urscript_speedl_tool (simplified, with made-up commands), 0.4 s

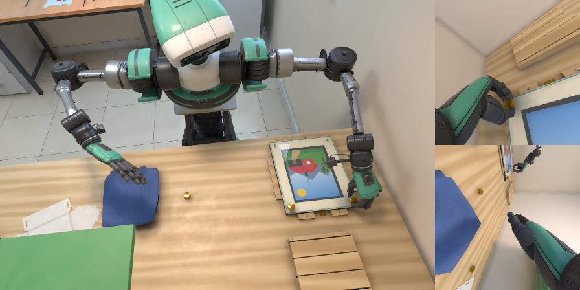R -374 732 366, -7 64 -76, 99 -1 -10, 30, tips 55 104 74, 27 144 97, 5 153 102, -18 145 97, -40 123 85. L 411 885 363, 1 100 2, -32 -1 95, 17, tips 15 -31 124, 24 -63 126, 6 -62 125, -10 -40 59, -21 -39 54. Base. Camera 922, -5 82 57, 100 6 0

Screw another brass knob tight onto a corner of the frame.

right: speedl(in_tool([0.000, 0.000, 0.000, 0.00, 0.00, 0.00]), a=5)
right: rq_move(175)
right: set_thumb([0.000, 0.000, 0.000])
right: set_index([0.000, 0.000, 0.000])
right: set_middle([0.000, 0.000, 0.000])
right: set_ring([0.000, 0.000, 0.000])
right: set_little([0.000, 0.000, 0.000])
left: speedl(in_tool([-0.002, -0.002, 0.000, 0.02, -0.01, 1.60]), a=5)
left: rq_move(249)
left: set_thumb([-0.003, 0.001, 0.001])
left: set_index([0.000, 0.000, 0.000])
left: set_middle([0.000, 0.000, 0.000])
left: set_ring([-0.002, -0.004, -0.005])
left: set_little([-0.001, -0.003, -0.003])
set_base([0.000, 0.000, 0.000])
